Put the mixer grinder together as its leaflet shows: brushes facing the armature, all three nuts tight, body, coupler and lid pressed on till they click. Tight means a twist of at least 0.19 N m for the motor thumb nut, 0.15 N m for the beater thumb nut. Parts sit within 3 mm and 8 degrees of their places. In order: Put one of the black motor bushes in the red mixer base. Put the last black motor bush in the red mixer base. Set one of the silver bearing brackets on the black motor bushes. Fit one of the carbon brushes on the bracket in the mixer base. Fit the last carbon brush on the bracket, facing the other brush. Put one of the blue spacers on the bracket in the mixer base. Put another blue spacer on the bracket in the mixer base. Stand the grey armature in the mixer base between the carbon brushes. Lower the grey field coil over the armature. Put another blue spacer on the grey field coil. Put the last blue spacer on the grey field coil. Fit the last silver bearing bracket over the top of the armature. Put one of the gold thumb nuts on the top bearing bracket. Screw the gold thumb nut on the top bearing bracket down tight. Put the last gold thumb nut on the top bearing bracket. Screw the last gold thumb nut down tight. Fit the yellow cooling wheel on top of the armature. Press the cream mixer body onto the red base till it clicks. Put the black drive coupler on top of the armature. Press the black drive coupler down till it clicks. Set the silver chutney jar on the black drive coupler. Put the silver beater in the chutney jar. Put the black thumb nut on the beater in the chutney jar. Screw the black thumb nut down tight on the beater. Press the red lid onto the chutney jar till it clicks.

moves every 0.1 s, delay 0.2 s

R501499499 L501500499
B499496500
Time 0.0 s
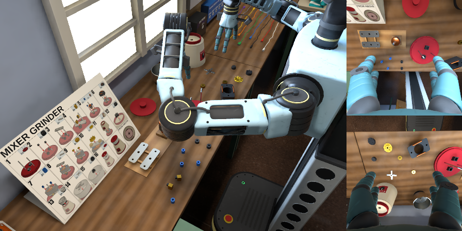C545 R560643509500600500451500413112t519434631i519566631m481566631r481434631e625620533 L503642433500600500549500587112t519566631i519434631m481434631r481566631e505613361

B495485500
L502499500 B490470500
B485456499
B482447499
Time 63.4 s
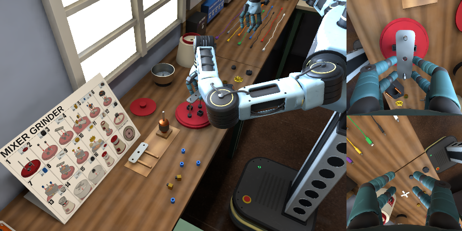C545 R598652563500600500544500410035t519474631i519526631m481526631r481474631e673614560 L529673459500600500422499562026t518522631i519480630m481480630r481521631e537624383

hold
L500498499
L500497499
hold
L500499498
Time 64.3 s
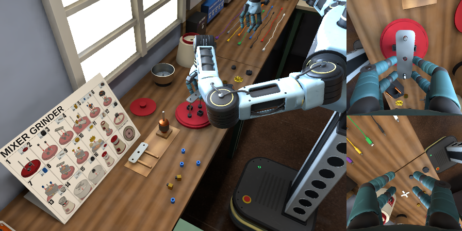C545 R598652563500600500544500410035t519474631i519526631m481526631r481474631e673614560 L528673459499600500422499562026t518522631i519480630m481480630r481521631e537624383

L501499499i499526489m499528487r499470486
hold
L500499499
hold
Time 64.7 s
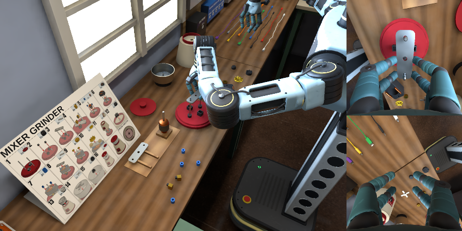C545 R598652563500600500544500410035t519474631i519526631m481526631r481474631e673614560 L529673459500600501422499562026t518522631i519480630m481480630r481521631e537624382

hold
hold
hold
L501498499
L501497499
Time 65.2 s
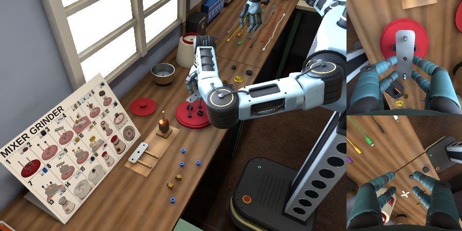C545 R598652563500600500544500410035t519474631i519526631m481526631r481474631e673614560 L529673459499600500422499562026t518522631i519480630m481480630r481521631e537624382

hold
L501499499
L501501499
L501504499
L501505499
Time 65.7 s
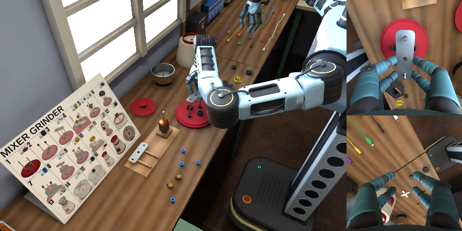C545 R598652563500600500544500410035t519474631i519526631m481526631r481474631e673614560 L529672459499600500422499562026t518522631i519480630m481480630r481521631e537624383

L501505499
hold
hold
hold
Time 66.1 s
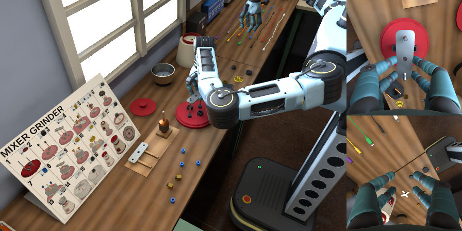C545 R598652563500600500544500410035t519474631i519526631m481526631r481474631e673614560 L529674459500600500422499562026t518522631i519480630m481480630r481521631e537624382

hold
L500502499
L500506499499500499500
L500513499i499527489m499528487r499470486
L500519499i499527489m499528487r499470486
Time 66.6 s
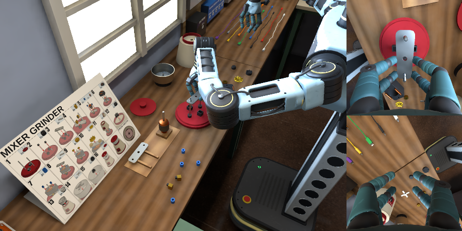C545 R598652563500600500544500410035t519474631i519526631m481526631r481474631e673614560 L529675459500600500422499562026t518522631i519480630m481480630r481521631e537625382

L501525499i499527488m499528487r499470485
L501528499
L501526499
L501522499
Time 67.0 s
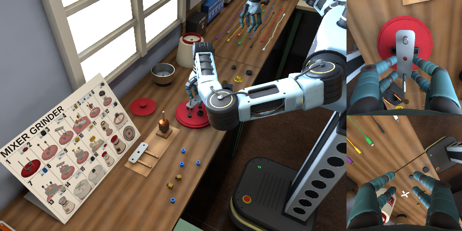C545 R598652563500600500544500410035t519474631i519526631m481526631r481474631e673614560 L529681459501600499422501562026t518522631i519480631m481480630r481521631e537627383

L501516499
L500509499
hold
L501502499t500487496i499521492m499522491r499477490
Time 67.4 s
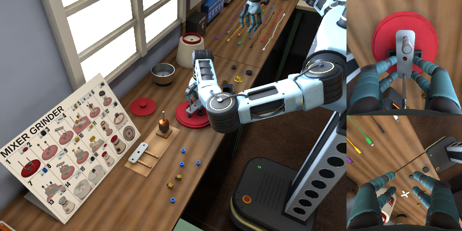C545 R598652563500600500544500410035t519474631i519526631m481526631r481474631e673614560 L529688459501600499422501562026t518522631i519480631m481480630r481521631e538629383

Lt500496499i500507498m500508498r500492498
L501500499t500501500i500499500m500499500r500501500
Lt500503500i500497500m500497500r500503500
Lt500505500i500496500m500496500r500504500
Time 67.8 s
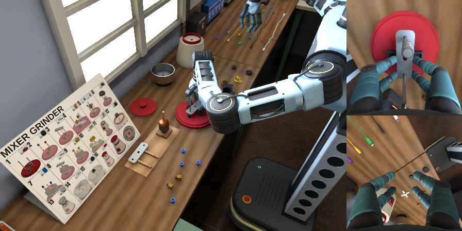C545 R598652563500600500544500410035t519474631i519526631m481526631r481474631e673614560 L529689459500600499422501562027t518523631i519479631m481479631r481522631e538630383

hold
Lt500502500i500496500m500497500
Lm500497500r500502500
Li500497500
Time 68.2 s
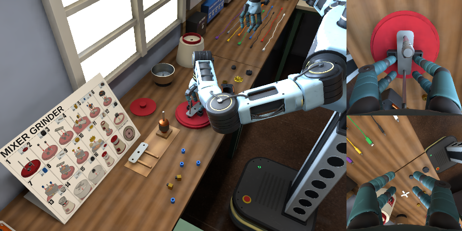C545 R598652563500600500544500410035t519474631i519526631m481526631r481474631e673614560 L529689459500600499422501562036t518527631i519475631m481475631r481526631e538630383

Lt500501500
Lr500501500
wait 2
L501496499m500499500
L501491498501500501500
L500480497
L499469494501501501500t500495500i500505500m500504500r500495500
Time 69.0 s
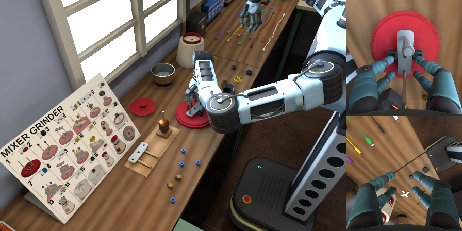C545 R598652563500600500544500410035t519474631i519526631m481526631r481474631e673614560 L529688459500600499422501562040t518528631i519472631m481472631r481528631e538630383

L498455490500502500500
L498446485500504500500i500505500
L497445476500506500500t500496500i500505500m500504500r500496500
L495451466500509500500t500496500i500505500m500504500r500496500
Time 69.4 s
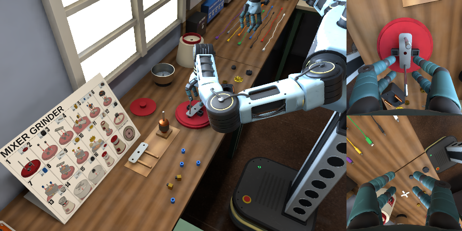C545 R598652563500600500544500410035t519474631i519526631m481526631r481474631e673614560 L528678457499600500423499563032t518524631i519476631m481475631r481524631e538627381

L492466454499512499500t500496500m500504500r500496500
L489481444499515499500t500499500m500502500r500498500
L488497436499517499500t500493498i500511496m500511497r500489497
L487509432499518500500t500498499i500504499m500504499r500496499
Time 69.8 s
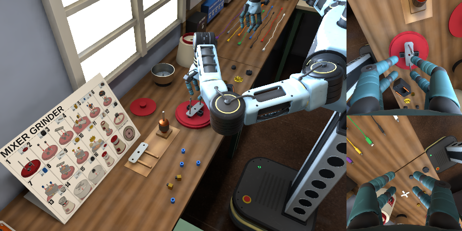C545 R598652563500600500544500410035t519474631i519526631m481526631r481474631e673614560 L527664447499600501429499571023t518520631i519481631m481479631r481520631e538620373

L487518430499518500500t500492498i500512496m500511497r500489496
L487524430499518500500t500503502i500495502m500496502r500505502
L487527431499518500500r500505502
L487528431499518500500
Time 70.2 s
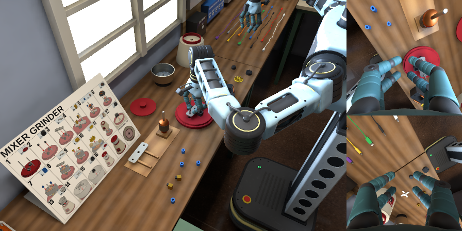C545 R598652563500600500544500410035t519474631i519526631m481526631r481474631e673614560 L522666426499600501444499583010t518515629i519489629m481487629r481512629e545618355

L487528431499518500500t500502500m500497501
L487528431500518500500
L487529432500518500500
L487528433500517500500
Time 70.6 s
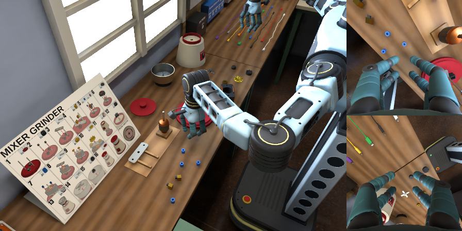C545 R598652563500600500544500410035t519474631i519526631m481526631r481474631e673614560 L518676404500600500462500592021t518519631i519482631m481481631r481518631e556614340

L488526438499516501500
L489522445499514501500
L492517457499511501500
L494512470500508501500
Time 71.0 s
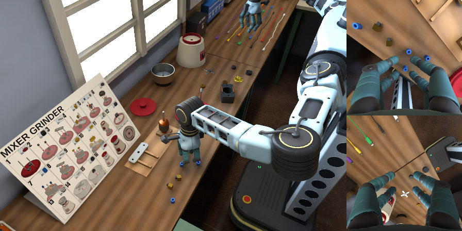C545 R598652563500600500544500410035t519474631i519526631m481526631r481474631e673614560 L513685384500600501479499598021t518519631i519481631m481481631r481518631e566609333

L497506482
hold
hold
hold
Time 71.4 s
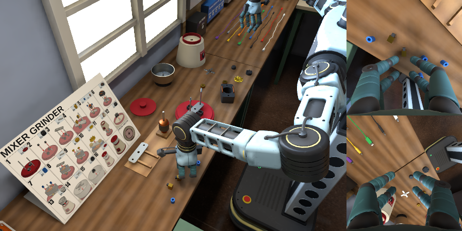C545 R598652563500600500544500410035t519474631i519526631m481526631r481474631e673614560 L511689374500600501488499599021t518519631i519481631m481481631r481518631e569607331

hold
L501502501499501500500
L501505501
L501510501
L500514501499501500500
L500517501500501500500
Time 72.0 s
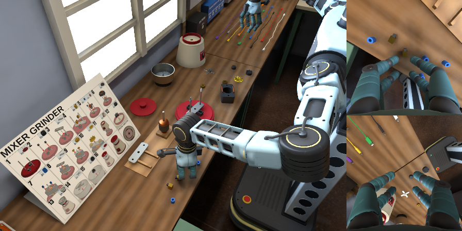C545 R598652563500600500544500410035t519474631i519526631m481526631r481474631e673614560 L511689374500600500489500599021t518519631i519481631m481481631r481518631e569607331

L501517500500501500500
L501513500500501500500
L501509500
hold
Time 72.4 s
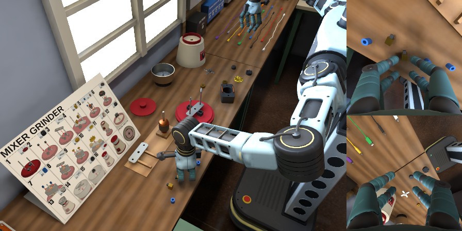C545 R598652563500600500544500410035t519474631i519526631m481526631r481474631e673614560 L511694374500600500490500599021t518519631i519481631m481481631r481518631e567609332

hold
hold
Lt500495500i500505500m500505500r500495500
hold
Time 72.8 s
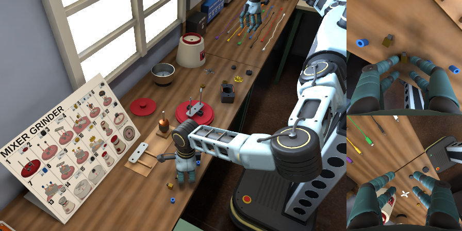C545 R598652563500600500544500410035t519474631i519526631m481526631r481474631e673614560 L511697374500600499490501600021t518519631i519481631m481481631r481518631e566609332

Li500505500m500505500r500495500
Lt500495500i500505500m500505500r500495500
Lt500495500i500505500m500505500r500495500
Lt500495500i500505500m500505500r500495500
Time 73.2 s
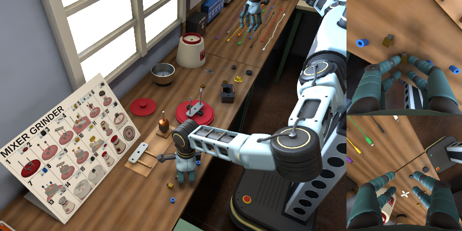C545 R598652563500600500544500410035t519474631i519526631m481526631r481474631e673614560 L511697374500600499490501600012t518514631i519486631m481486631r481514631e566609332

Lt500501500i500500499m500505500r500495500
Li500500499m500505500r500495500
Lm500505500r500495500
Lt500494498i500507498m500504498r500496498
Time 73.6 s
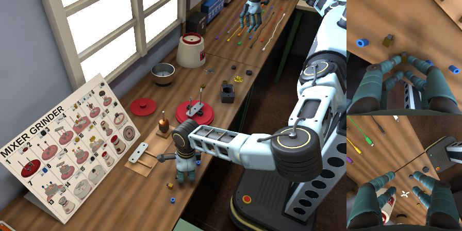C545 R598652563500600500544500410035t519474631i519526631m481526631r481474631e673614560 L511697374500600499490501600010t518513632i519487632m481491631r481508631e566609332

Lt500491497i500513496m500508496r500492496
Lt500489496i500516494m500511493r500489493
hold
hold
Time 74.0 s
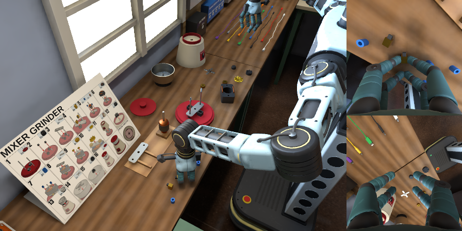C545 R598652563500600500544500410035t519474631i519526631m481526631r481474631e673614560 L511697374500600499490501600007t518512631i519488631m481494631r481506631e566609332

L501497500m500510495r500490495
L501494500501500500500
L502487503501501500500
L504481508501503500500
L508475520500506500500
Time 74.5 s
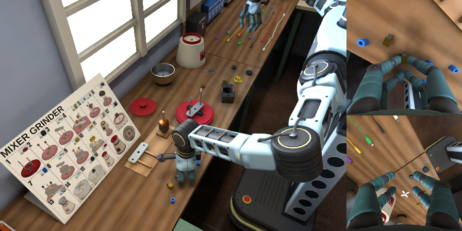C545 R598652563500600500544500410035t519474631i519526631m481526631r481474631e673614560 L511696374500600500490500600007t518511631i519488631m481494630r481506630e567609332

L511473532500510500500
L516475546500514500500
L519478557500517500500
L522482564500520500500
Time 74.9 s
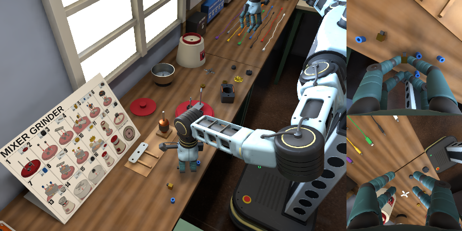C545 R598652563500600500544500410035t519474631i519526631m481526631r481474631e673614560 L513688381500600500498500600007t518511631i519488631m481494630r481506630e567608332

L523484566500521500500
L523486568500521500500e468518528
L523487568500521500500
L523486568500521500500
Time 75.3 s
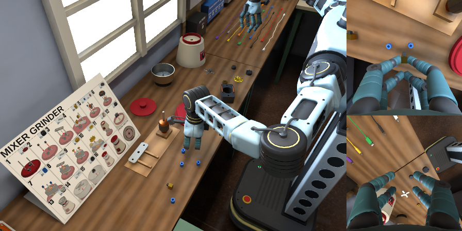C545 R598652563500600500544500410035t519474631i519526631m481526631r481474631e673614560 L520683400500600500519500598007t518511631i519488631m481494630r481506630e561612336

L523487568500521500500
L523487568501521499500
L522488568501521500500
L520493562501520500500
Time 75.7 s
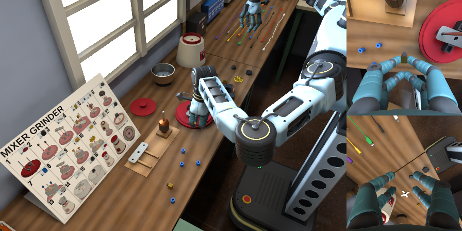C545 R598652563500600500544500410035t519474631i519526631m481526631r481474631e673614560 L527679422500600499541501591007t518511631i519488631m481494630r481506630e550618347

L517500554501517500500
L513509540501513500500
L510515528501509500500
L506517515
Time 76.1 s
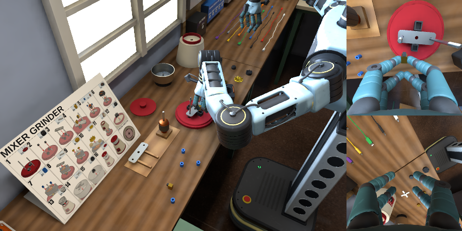C545 R598652563500600500544500410035t519474631i519526631m481526631r481474631e673614560 L533677442500600500559500581007t518511631i519488631m481494630r481506630e542624364

L503516506
hold
hold
hold
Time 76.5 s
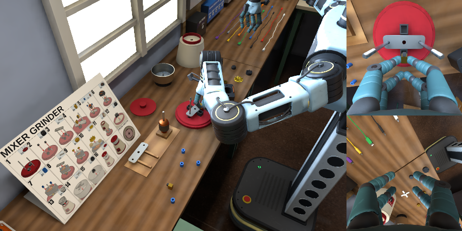C545 R598652563500600500544500410035t519474631i519526631m481526631r481474631e673614560 L534682447500600500564500577007t518511631i519488631m481494630r481506630e540627371

L501500499
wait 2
L500500499
L500501499
L500503499
L500505499500501500500
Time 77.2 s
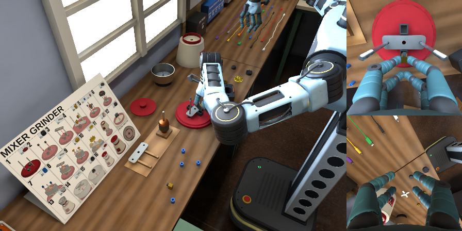C545 R598652563500600500544500410035t519474631i519526631m481526631r481474631e673614560 L534683447500600500564500577007t518511631i519488631m481494630r481506630e540627371

L500506499
L500507499
L501507498
L501508498
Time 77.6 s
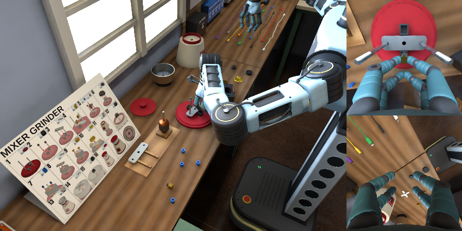C545 R598652563500600500544500410035t519474631i519526631m481526631r481474631e673614560 L534685447500600500564500577007t518511631i519488631m481494630r481506630e540628371

L501508499
L500507499
L500506499
L500505499
